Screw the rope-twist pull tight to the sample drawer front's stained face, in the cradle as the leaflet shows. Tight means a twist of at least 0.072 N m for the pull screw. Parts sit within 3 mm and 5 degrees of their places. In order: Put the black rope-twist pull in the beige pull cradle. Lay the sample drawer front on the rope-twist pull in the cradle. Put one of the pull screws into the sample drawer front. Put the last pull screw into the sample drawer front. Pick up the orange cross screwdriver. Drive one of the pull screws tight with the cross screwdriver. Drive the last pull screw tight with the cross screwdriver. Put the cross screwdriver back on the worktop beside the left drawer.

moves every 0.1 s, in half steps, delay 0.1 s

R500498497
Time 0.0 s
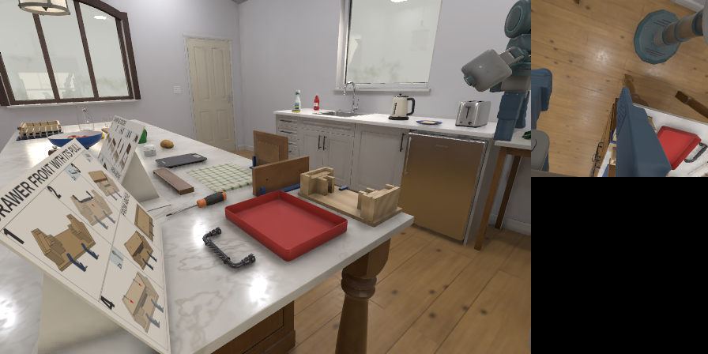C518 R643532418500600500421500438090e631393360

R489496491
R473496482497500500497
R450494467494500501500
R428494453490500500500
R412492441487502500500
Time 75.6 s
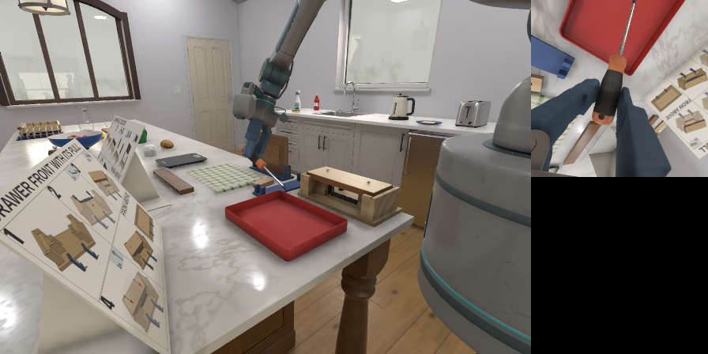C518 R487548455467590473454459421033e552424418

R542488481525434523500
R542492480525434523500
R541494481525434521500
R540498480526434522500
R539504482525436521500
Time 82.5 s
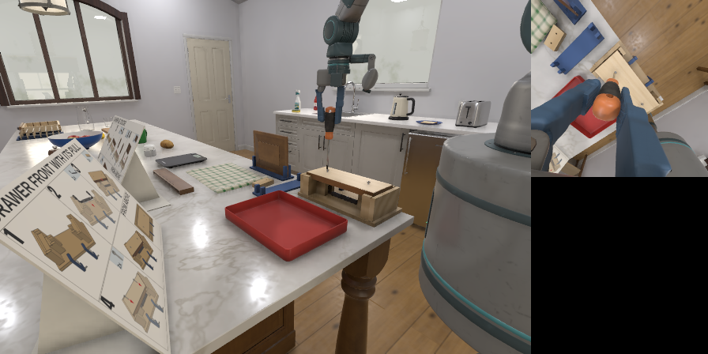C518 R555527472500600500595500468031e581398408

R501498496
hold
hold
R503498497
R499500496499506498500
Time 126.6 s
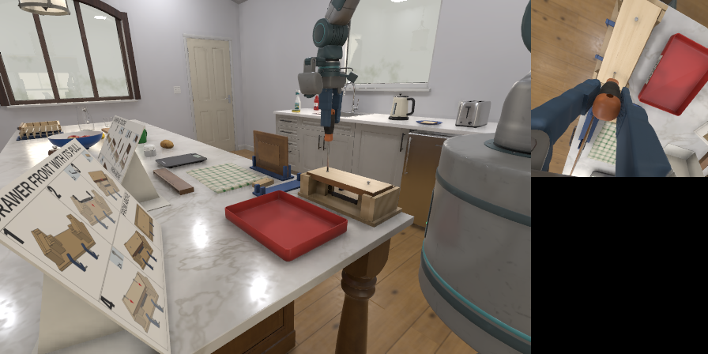C518 R548529472501600500420500439031e577399409

R496502514502622501500
R500502513504622501500
R507502513504622502500
R510502513502622502500
R508502512502622499500
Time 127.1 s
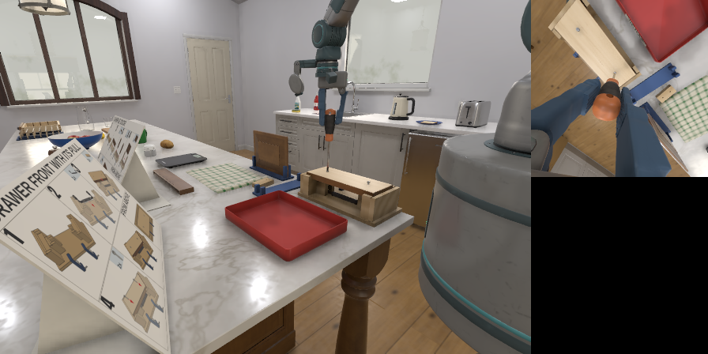C518 R548529476500600500409500542031e577401411

R512502509502620499500
R517502503503620500500
R519502501503622499500
R519502497503622499500
R517502497500614498500
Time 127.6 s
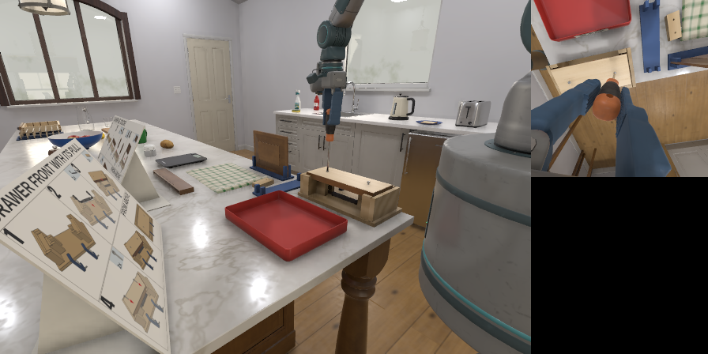C518 R551529478499600500495500600031e579402412

R510502493502574498500
hold
R499502496501504497500
hold
hold
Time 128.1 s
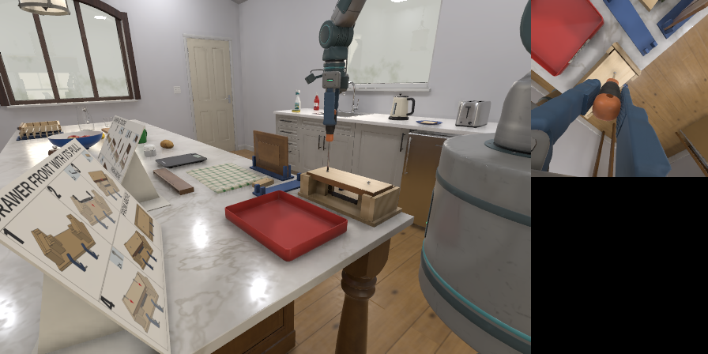C518 R553529477500600500537500593031e580401412

R499494498500490500500
R497488499500474500500
R492486501500438500500
R487492498500404500500
R485496495500386502500
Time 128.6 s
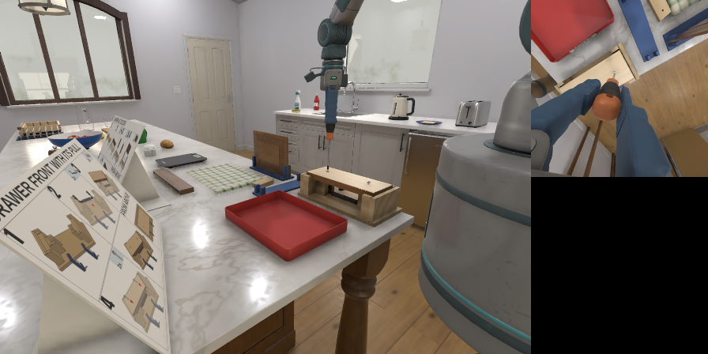C518 R552528478500600500507500600031e580401411

R484498490500382502500
R484496488500382502500
R487496485499382502500
R488496483499384502500
R494496477501384502500
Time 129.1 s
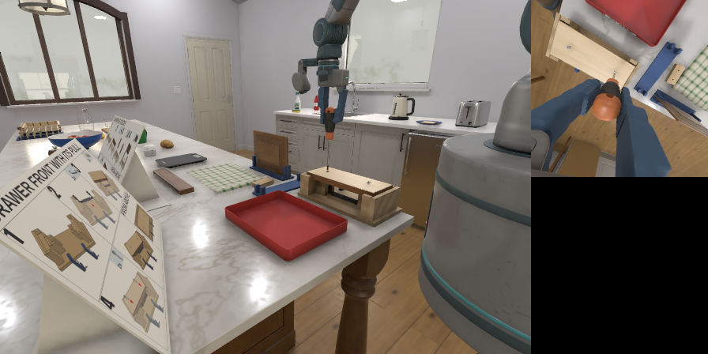C518 R548528476500600500417500555031e578401411

R498496479501382502500
R500498479500382500500
R503498484498382500500
R504498484498382500500
R509496482500382500500
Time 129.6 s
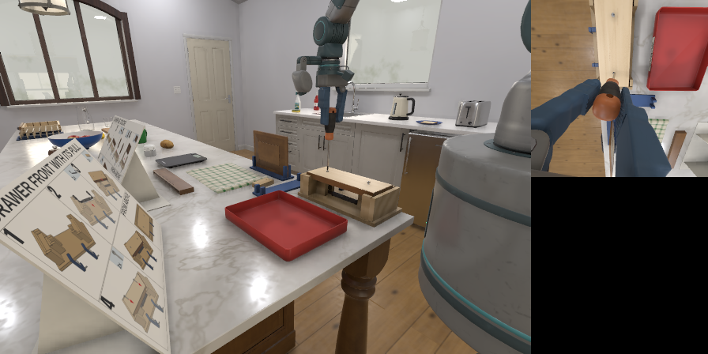C518 R548528472499600499411499454031e578399408

R513496484500380500500
R516496487500380500500
R516498492500382500500
R516498496500382500500
R516496500500382500500
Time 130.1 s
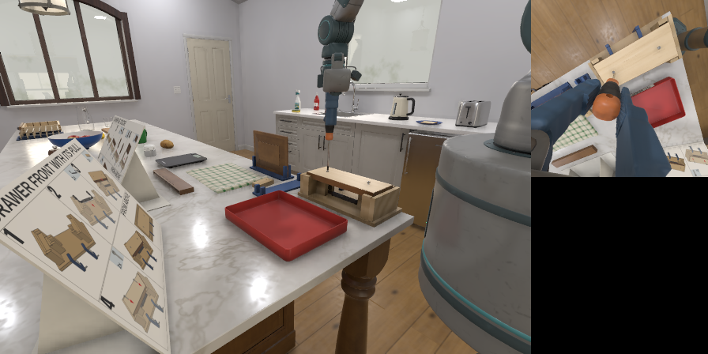C518 R551528469500600500497500400031e579397407

R516496503500382500500
R515496506500382500500
R513498509500382500500
R509498511500390500500
R502498503502428499500
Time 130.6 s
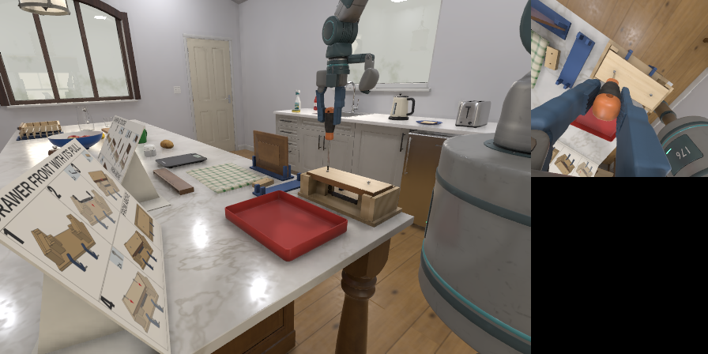C518 R555528471500600499586499449031e581398408

R499496498
R502496493503496501500
R503496497501500502500
hold
hold
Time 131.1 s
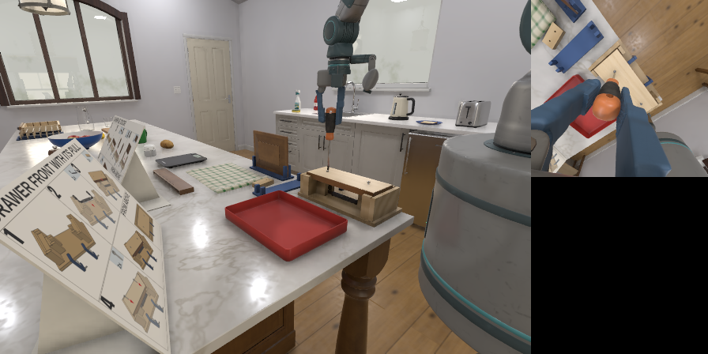C518 R555528472500600500595500469031e581397408

R499498496500500500500
hold
hold
R498496494
hold
hold
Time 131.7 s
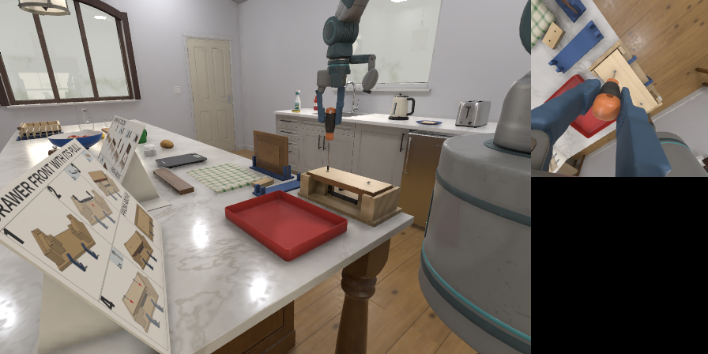C518 R555528471500600500595500469031e581398408

hold
R501498504
R503500508
R502506506
R499510498500506500500
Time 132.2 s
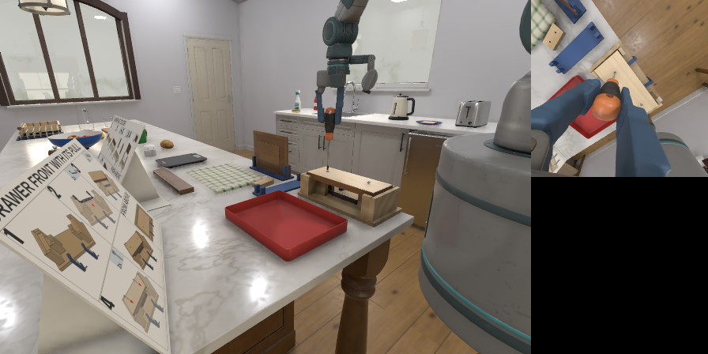C518 R555528473500600500595500469031e581398408

R497506491500546500500
R490502484502592499500
R486502485502618499500
R483502488500622500500
R484502494499620502500
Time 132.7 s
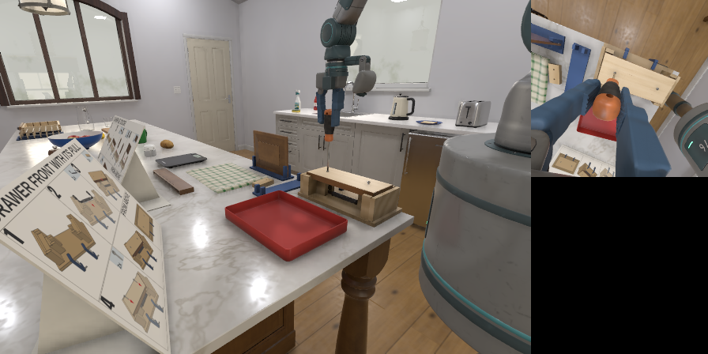C518 R553529471501600500557500418031e580398408

R485502494501620503500
R484502498501622502500
R484502501502622502500
R485502505502622502500
R486502508503622501500
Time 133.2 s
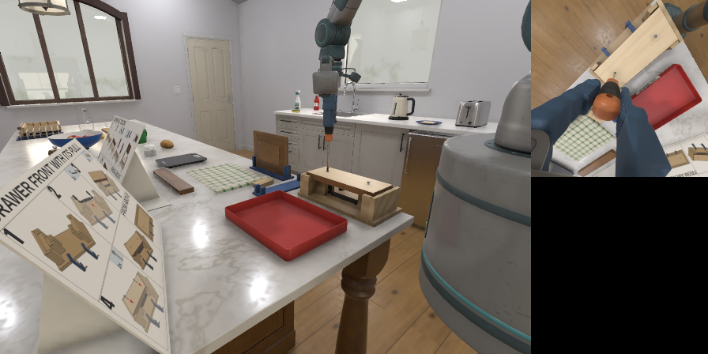C518 R549529471501600499454500411031e578399409

R486502512503622501500
R493502516501622501500
R498502515503620502500
R502502513506620502500
R504502515504622500500
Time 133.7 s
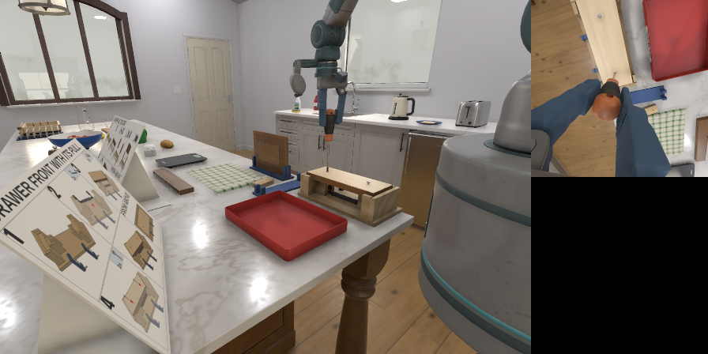C518 R547529474500600499400500499031e577401411

R508502515504622500500
R512502511504622501500
R515502510504622500500
R517502506504622499500
R516502501504622498500
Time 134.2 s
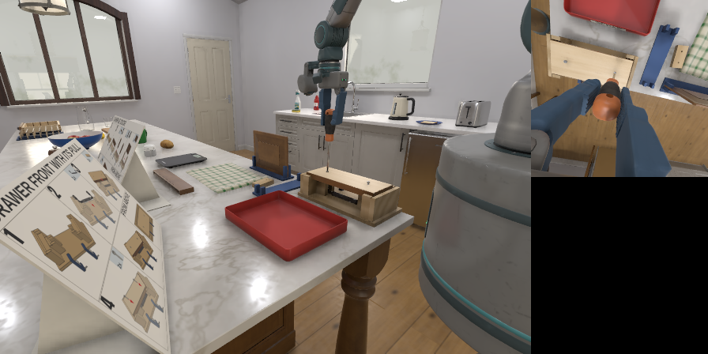C518 R550529478499600499453501588031e578402412

R518502498503622497500
R519502497502614498500
R512502497502572498500
R503502497503528497500
hold
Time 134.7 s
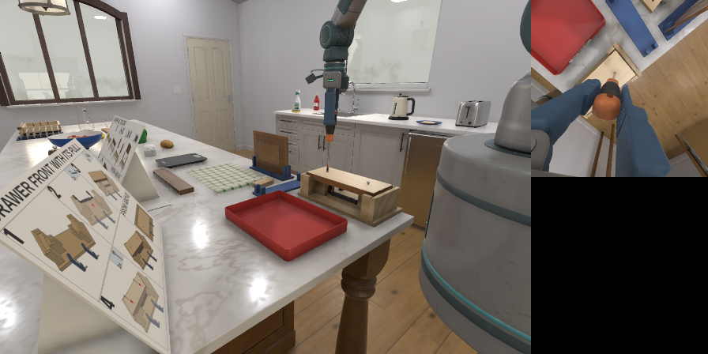C518 R553529478499600499537501593031e580402412

hold
R502494499502490499500
R498488501502474499500
R494488500502440499500
R491490497503404501500
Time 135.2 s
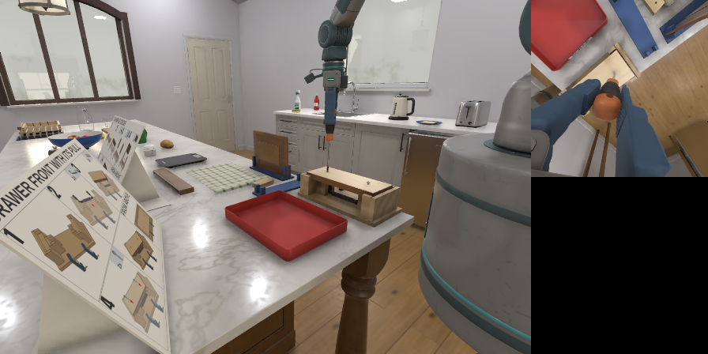C518 R552528478500600500525500597031e580401412

R487496494500386502500
R484496492500384502500
R482498488500384500500
R484496483500382500500
R489496482499382502500
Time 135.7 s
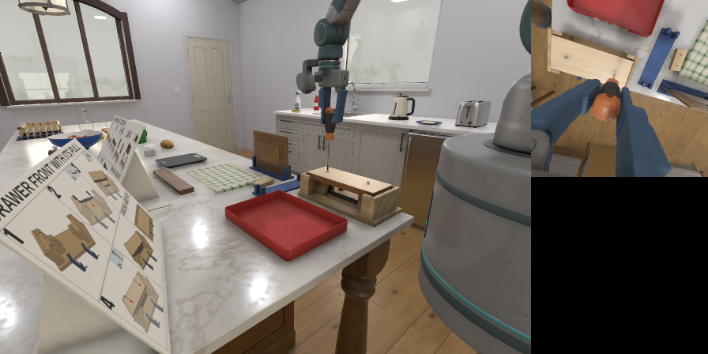C518 R549528477500600500431500572031e578401411

R493496480498382501500
R497498481498382501500
R498498480500382500500
R503498480500382500500
R507496481500382500500
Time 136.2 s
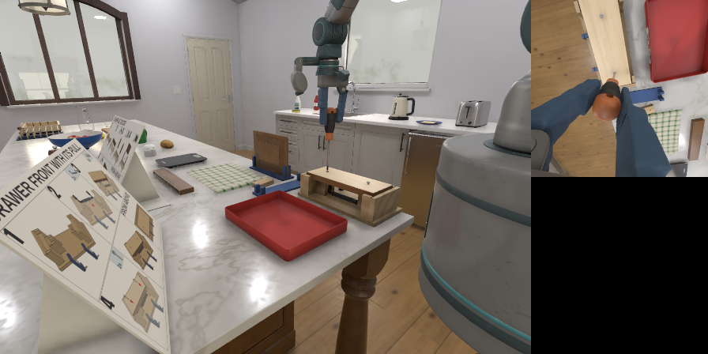C518 R547528472500600500403500474031e578400409

R508496484498382499500
R510496488498382499500
R516498490499382501500
R517498494498382501500
R517498494500382500500
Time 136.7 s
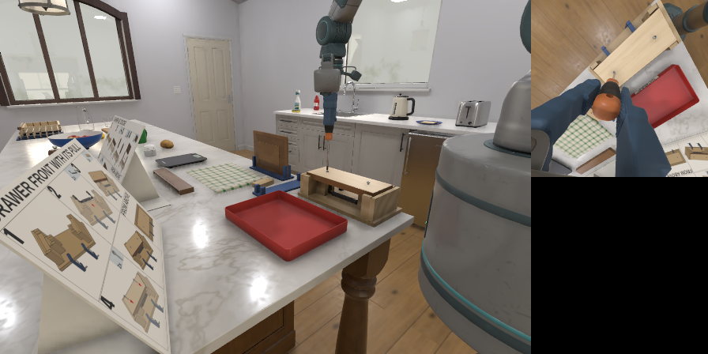C518 R550528470500600499476499403031e579398407

R518496495502382500500
R516496503500382500500
R515496506500382500500
R513498509500382500500
R511498509502390501500
